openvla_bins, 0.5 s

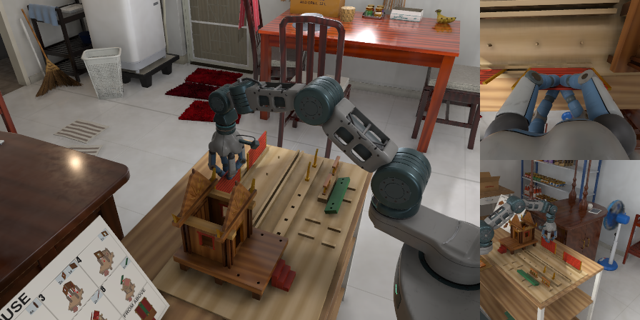R -39 42 1245, 2 82 57, -95 19 -25, 6, tips 0 -12 157, 12 0 156, 0 13 156, -13 0 157. Base. Camera 870, -2 -82 -57

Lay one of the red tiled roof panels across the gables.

164 89 46 130 184 166 0 128 128 128 128 128 128 128 128 128 128 128 128 128 128 128
